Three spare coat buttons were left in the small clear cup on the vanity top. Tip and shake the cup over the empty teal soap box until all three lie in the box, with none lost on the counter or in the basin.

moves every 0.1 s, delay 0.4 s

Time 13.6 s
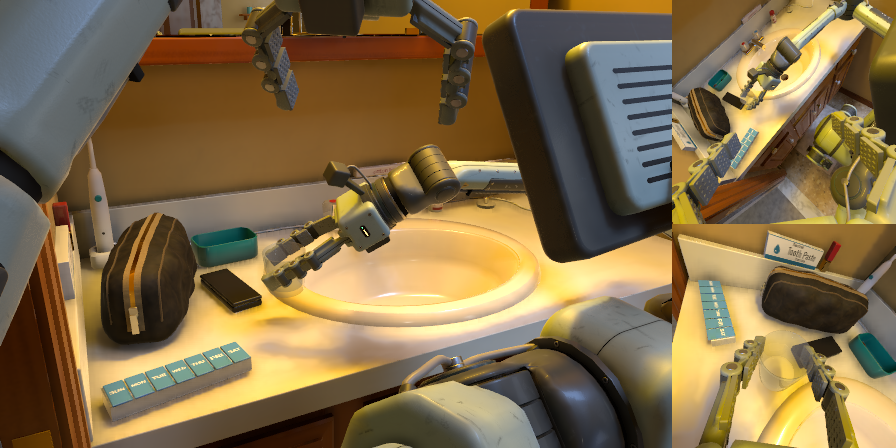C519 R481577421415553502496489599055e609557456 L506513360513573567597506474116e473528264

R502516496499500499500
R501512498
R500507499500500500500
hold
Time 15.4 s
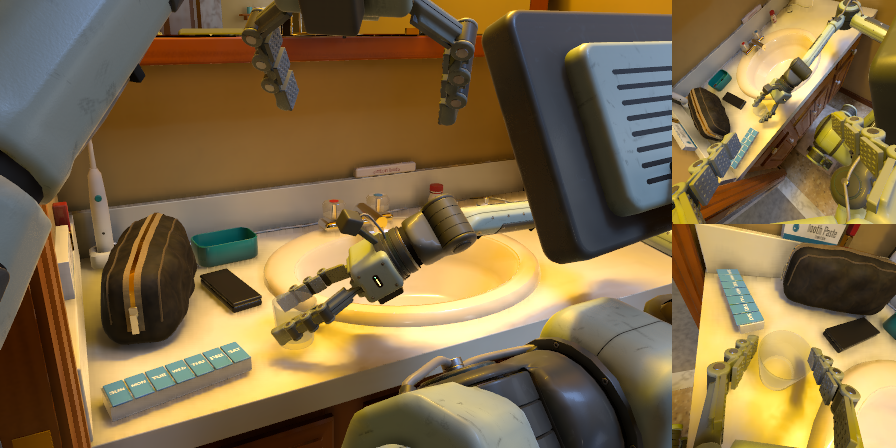C519 R484589414415553501498496600080e610565457 L506513360513573567597506474116e473528264

R529472499e528481499
R525473499e525481498
R520476500e520484497
R511486500
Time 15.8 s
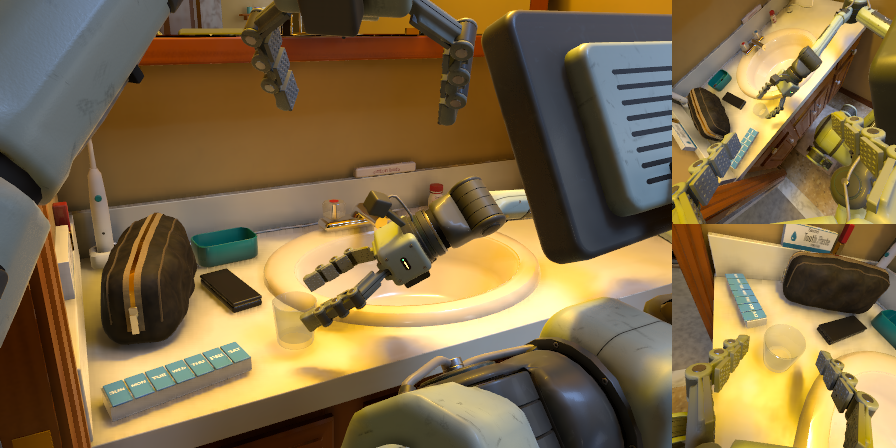C519 R495580414415553501498495600092e621560457 L506513360514573567597506474116e473528264

R503495500
hold
hold
hold
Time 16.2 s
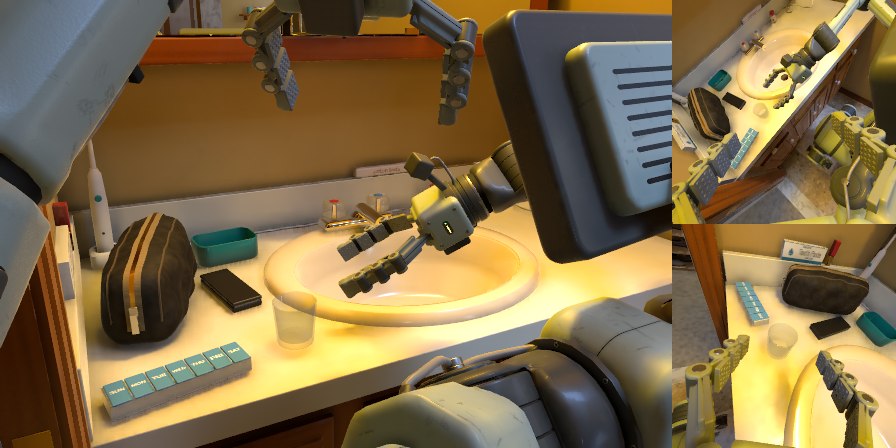C519 R506569414415553501498495600092e630553456 L506513360514573567597506474116e473528264

R500500500
hold
hold
hold
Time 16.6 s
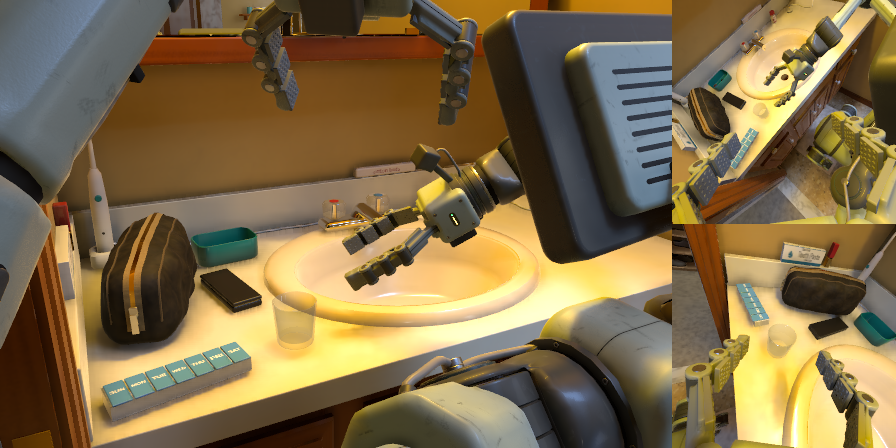C519 R506569414415553501498496600092e630553456 L506513360513573567597506474116e473528264

hold
hold
hold
hold
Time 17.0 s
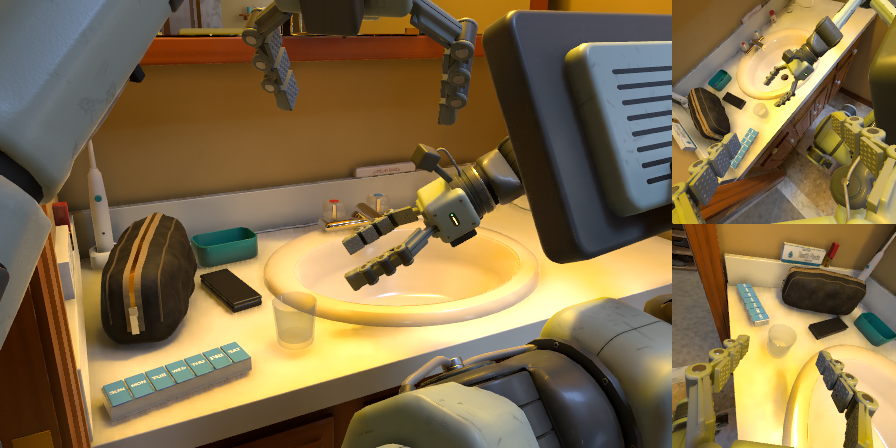C519 R506569414415553501498496600092e630553456 L506513360513573567597506475116e473528264

done
